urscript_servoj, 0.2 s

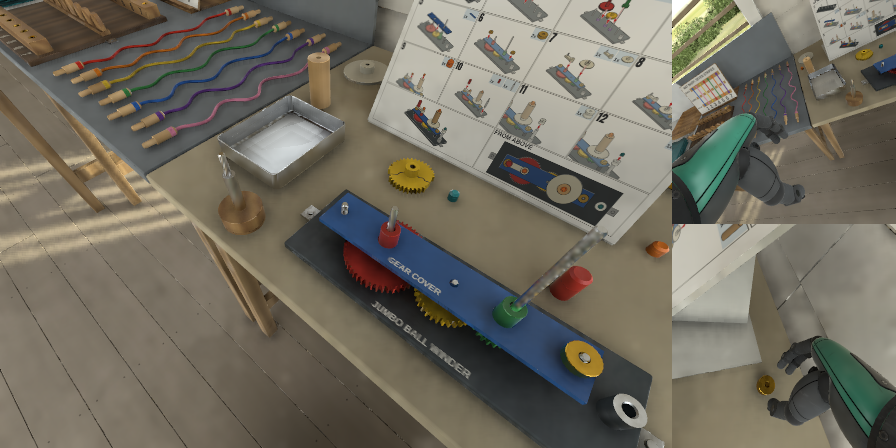R joints 103 88 -84 85 95 -55 -9, 566 -533 45, 0 0 -100, 100 8 0, 43, tips 15 18 124, 24 76 125, 6 76 126, -10 40 66, -22 39 60. L joints 123 89 -58 94 111 -103 -9, 421 443 304, -5 -8 -100, -90 44 1, 70, tips 15 -4 124, 24 -89 125, 6 -89 125, -10 -40 66, -22 -39 59. Torso joints 115. Base. Head 0 34. Camera 219 0 355, 61 0 -79, 0 -100 0
servoj([1.7929, 1.5346, -1.4598, 1.4905, 1.6561, -0.9538, -0.1525]) # right
rq_move(140) # right
set_thumb([0.015, 0.018, 0.124]) # right
set_index([0.024, 0.076, 0.125]) # right
set_middle([0.006, 0.076, 0.126]) # right
set_ring([-0.010, 0.040, 0.066]) # right
set_little([-0.022, 0.039, 0.060]) # right
servoj([2.1490, 1.5614, -1.0132, 1.6359, 1.9296, -1.7976, -0.1610]) # left
rq_move(70) # left
set_thumb([0.015, -0.004, 0.124]) # left
set_index([0.024, -0.089, 0.125]) # left
set_middle([0.006, -0.089, 0.125]) # left
set_ring([-0.010, -0.040, 0.066]) # left
set_little([-0.022, -0.039, 0.059]) # left
set_torso([0.115])
set_base([0.000, 0.000, 0.0000])
set_head([0.0006, 0.6010])

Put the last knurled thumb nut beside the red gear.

servoj([1.7813, 1.5361, -1.4664, 1.5074, 1.6474, -0.9343, -0.1357]) # right
rq_move(139) # right
set_index([0.024, 0.075, 0.125]) # right
set_ring([-0.010, 0.040, 0.065]) # right
set_little([-0.021, 0.039, 0.060]) # right
rq_move(69) # left
set_middle([0.006, -0.090, 0.125]) # left
set_little([-0.021, -0.040, 0.059]) # left
set_base([0.000, 0.000, -0.0001])
